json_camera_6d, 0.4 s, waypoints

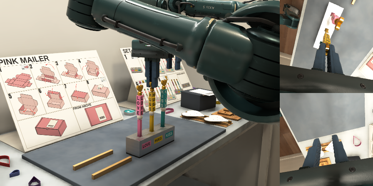R 118 -96 1075, 0 98 22, -75 -15 65, 25. L 35 -29 869, 0 98 21, -85 -11 51, 6. Base. Camera 370, 1 -98 -22
{"right": {"position": [0.118, -0.096, 1.075], "rotation": [-0.663, 0.163, -0.731, -0.748, -0.149, 0.646], "gripper": 0.025}, "left": {"position": [0.035, -0.029, 0.869], "rotation": [-0.522, 0.182, -0.834, -0.853, -0.111, 0.510], "gripper": 0.006}, "base": [0.000, 0.000, 0.000]}

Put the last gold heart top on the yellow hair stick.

{"right": {"position": [0.118, -0.096, 1.075], "rotation": [-0.663, 0.162, -0.731, -0.749, -0.149, 0.646], "gripper": 0.025}, "left": {"position": [0.035, -0.027, 0.870], "rotation": [-0.892, 0.096, -0.442, -0.452, -0.187, 0.872], "gripper": 0.020}, "base": [0.000, 0.000, 0.000]}
